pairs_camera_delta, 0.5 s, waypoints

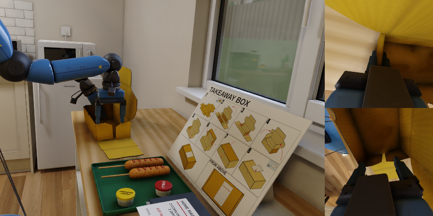R -207 47 1031, -8 96 25, 92 -2 39, 85. L -291 31 1282, 37 83 41, 38 27 -88, 15. Base. Camera 417, 7 -96 -26

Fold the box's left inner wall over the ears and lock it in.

R: position x=+0 y=+12 z=+4 rotation rx=+0.4 ry=+0.2 rz=-0.6 grip=-5 | L: position x=+0 y=+4 z=+1 rotation rx=+0.1 ry=-1.6 rz=-0.1 grip=-4 | base forward=+0 left=+0 turn_left=+0.0
